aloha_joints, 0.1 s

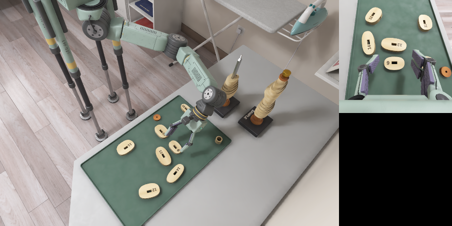R joints -50 73 76 78 71 87 66, 793 -34 72, -9 -64 -76, -100 8 5, 80. Torso joints 607. Base. Camera 1085 -377 937, -40 40 -83, 67 74 4
[-0.866, 1.281, 1.326, 1.364, 1.243, 1.514, 1.157, 0.67, 0.607, 0.000, 0.000, 0.000]

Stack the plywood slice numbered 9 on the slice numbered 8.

[-0.870, 1.277, 1.330, 1.370, 1.249, 1.505, 1.154, 0.67, 0.607, 0.000, 0.000, 0.000]
